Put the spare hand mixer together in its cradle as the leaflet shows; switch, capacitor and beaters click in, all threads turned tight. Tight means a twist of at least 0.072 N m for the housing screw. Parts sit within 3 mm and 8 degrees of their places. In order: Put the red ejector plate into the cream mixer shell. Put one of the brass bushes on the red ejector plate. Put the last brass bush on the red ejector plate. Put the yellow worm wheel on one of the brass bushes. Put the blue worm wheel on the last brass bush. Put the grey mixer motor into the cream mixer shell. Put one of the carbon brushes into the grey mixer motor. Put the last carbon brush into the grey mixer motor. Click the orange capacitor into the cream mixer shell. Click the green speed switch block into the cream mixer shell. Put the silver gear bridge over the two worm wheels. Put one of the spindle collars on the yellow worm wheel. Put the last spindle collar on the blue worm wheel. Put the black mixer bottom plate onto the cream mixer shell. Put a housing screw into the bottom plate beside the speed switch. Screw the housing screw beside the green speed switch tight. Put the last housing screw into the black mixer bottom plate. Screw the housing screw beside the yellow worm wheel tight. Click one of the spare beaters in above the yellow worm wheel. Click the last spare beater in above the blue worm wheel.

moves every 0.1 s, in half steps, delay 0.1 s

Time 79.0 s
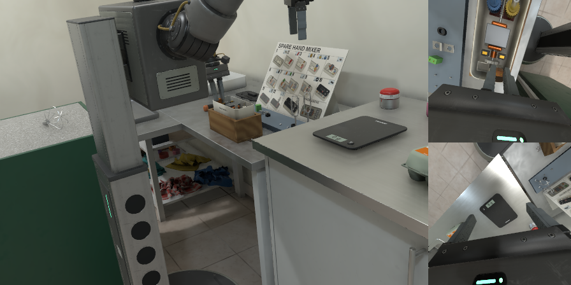C521 R555551549500600500498500600110e547469486 L494617649511598481412501452017e465518711

hold
L499500503499500503500
hold
L498500501
L497500497
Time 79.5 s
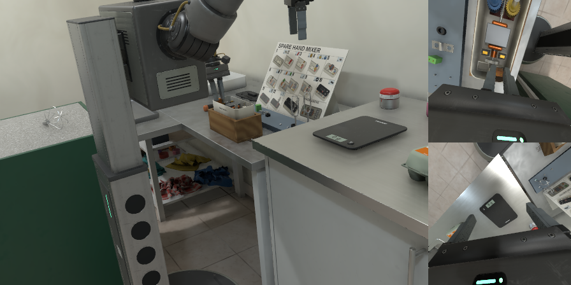C521 R555551549500600500498500600110e547469486 L494617649510598480412499452017e464519711

L500500496
L503500497
L504500500
L503500503
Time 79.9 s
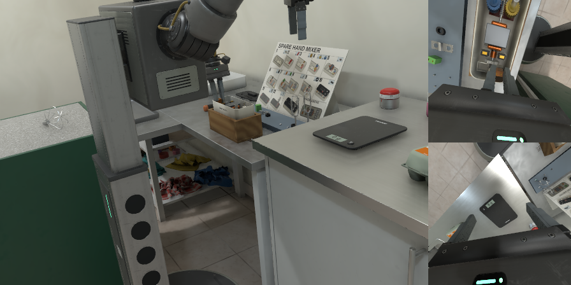C521 R555551549500600500498500600110e547469486 L494617649510598481412499452017e465518711

L502500504
L499500503
L498500501
L500502500
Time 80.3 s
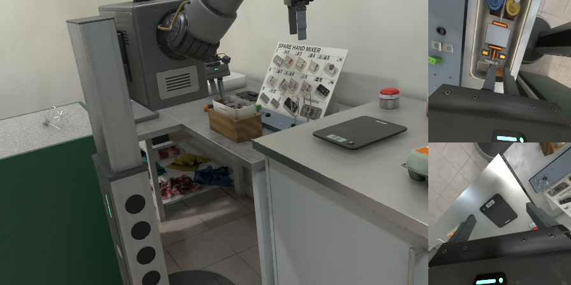C521 R555551549500600500498500600110e547469486 L495617649510598480412499452017e464519711

L499506498
L499510498
L500512500
L500512500
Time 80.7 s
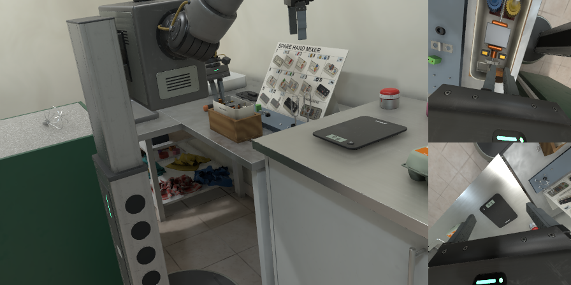C521 R555551549500600500498500600110e547469486 L494618649510598481412499452017e465520711

L498510501
L500500500
hold
hold
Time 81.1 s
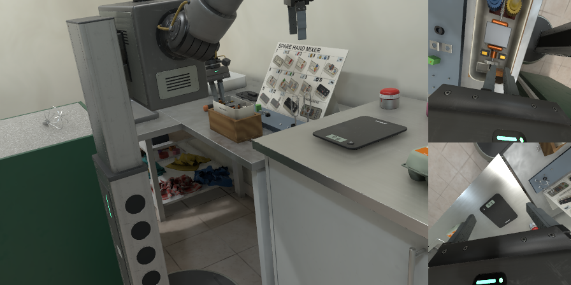C521 R555551549500600500498500600110e547469486 L494619649510598481412500452017e465521711

hold
hold
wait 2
L500506500
L500510500
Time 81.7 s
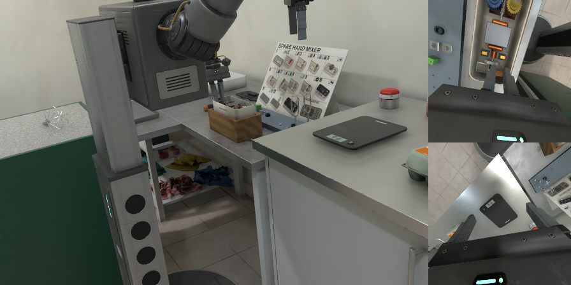C521 R555551549500600500498500600110e547469486 L495619649510598481412499452017e465521711

L500514500
L500520500
L500524500
L500526500
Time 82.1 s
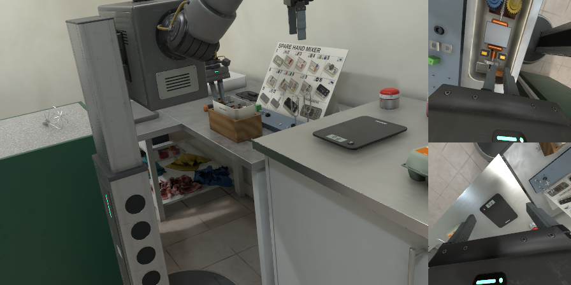C521 R554551549500600500498500600110e547469486 L494619649510598481412500452017e465521711

L501502502
hold
hold
hold
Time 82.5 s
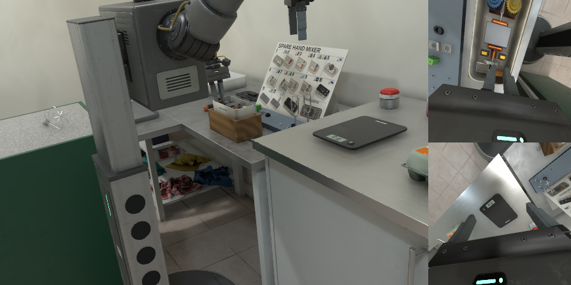C521 R555551549500600500498500600110e547469486 L494619649510598480412499452017e465521711

hold
hold
L500502500501500502510
L500502500500500500504
